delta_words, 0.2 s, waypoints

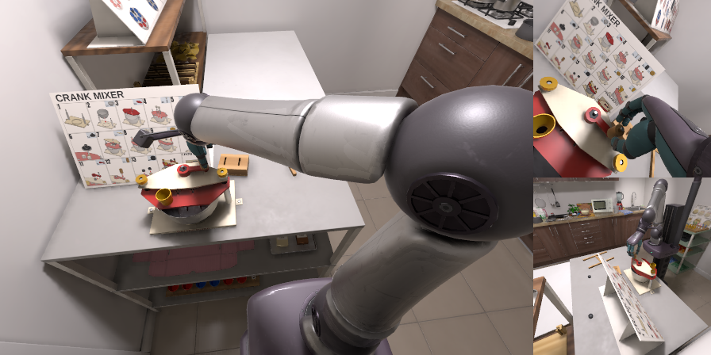R -169 446 420, 0 100 1, -37 -1 93, 28, tips 15 25 125, 24 68 125, 7 68 125, -10 41 65, -22 40 59. Base. Camera 634, 0 78 62, 100 0 0

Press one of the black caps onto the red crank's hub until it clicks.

R right 1 up 8 close 1t500500500i500501500m500500500r500499501l500500500 B500500500
